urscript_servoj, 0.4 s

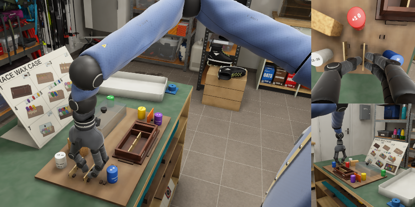R joints 108 0 -112 96 -66 15 -13, 684 198 47, 1 0 -100, -95 -33 -1, 7, tips 0 -15 176, 15 14 178, -15 14 178. Torso joints 615. Camera 146 590 687, 51 -70 -51, -79 -61 6
servoj([1.8860, -0.0023, -1.9585, 1.6749, -1.1572, 0.2629, -0.2296])
rq_move(243)
set_thumb([0.000, -0.015, 0.176])
set_index([0.015, 0.014, 0.178])
set_middle([-0.015, 0.014, 0.178])
set_torso([0.615])

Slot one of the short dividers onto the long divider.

rq_move(255)
set_thumb([0.000, -0.011, 0.176])
set_index([0.015, 0.009, 0.178])
set_middle([-0.015, 0.009, 0.178])
